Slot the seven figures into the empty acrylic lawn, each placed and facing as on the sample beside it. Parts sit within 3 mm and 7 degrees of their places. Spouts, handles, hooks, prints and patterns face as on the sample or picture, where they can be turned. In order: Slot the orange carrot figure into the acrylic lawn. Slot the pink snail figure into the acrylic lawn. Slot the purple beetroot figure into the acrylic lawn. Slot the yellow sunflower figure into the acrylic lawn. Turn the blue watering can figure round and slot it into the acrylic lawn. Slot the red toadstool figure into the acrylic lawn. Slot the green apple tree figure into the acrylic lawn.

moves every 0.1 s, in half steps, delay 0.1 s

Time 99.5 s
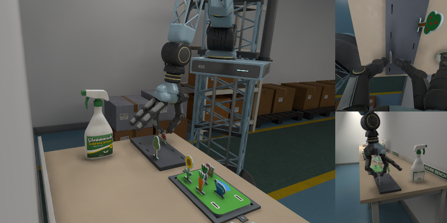C516 R500586469491599494413489452014t500480675i530624657m500518678r470625657e534408500

R498516501
R500516500
R502512499
R500508500t500501500m500498500
R501504502t500504500m500495500
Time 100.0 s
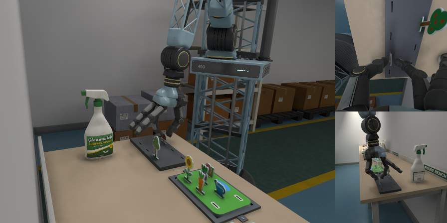C516 R500590469491599494413489452014t500480675i530624657m500518678r470625657e532411498

R501504502
Rt500504500m500495500
R500502500t500504500m500495500
Rt500504500m500495500
Rt500504500m500495500
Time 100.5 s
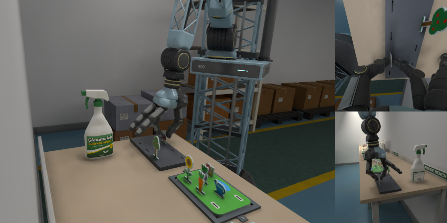C516 R500591469491599494413489452003t500485675i530624657m500511678r470625657e531411498

Rt500504501m500499500
Rt500503499i500499501m500492497r500499501
Rt500513494i500495505m500478488r500494505
R500494500t500521488i500493506m500464478r500493506
R500482500t500523487i500493506m500462476r500493506
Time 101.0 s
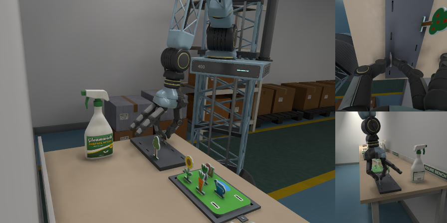C516 R500591469491599494413489452000t500487676i530624658m500509678r470623658e531411498

R503464495t500524487i500492506r500492506
R510450484t500523488i500492506r500492506
R522444461i500492506r500492506
R539448437i500492505r500492505
R552458416i500492505r500492505
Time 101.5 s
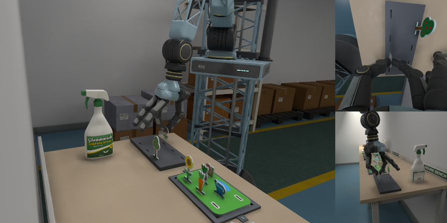C516 R502582466491599494413489452000t500489675i530612667m500509677r470612667e539405501

R559470402
R561484398501500502500i500493504r500493504
R561494398
R562498397
R561498398498500501500i500497501r500497501
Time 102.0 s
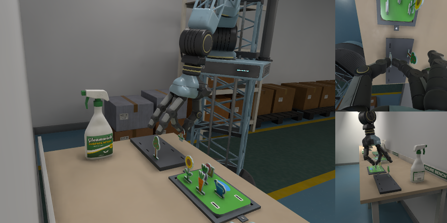C516 R516575443491599495413489452000t500489675i530602674m500508677r470601674e559407495

R561500398
R561504398i500497501r500497501e559540462
R561506398i500496502r500496502e556544461
R564510398
R562514399
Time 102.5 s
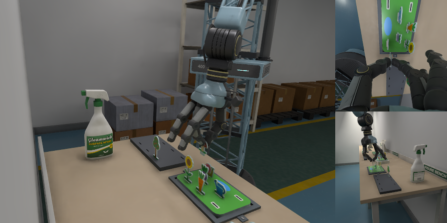C516 R533576415490599495413489452000t500489675i530596676m500508677r470596676e577419483

R559520399497500500500
R557526406
R551532414
R542536432
R527538451
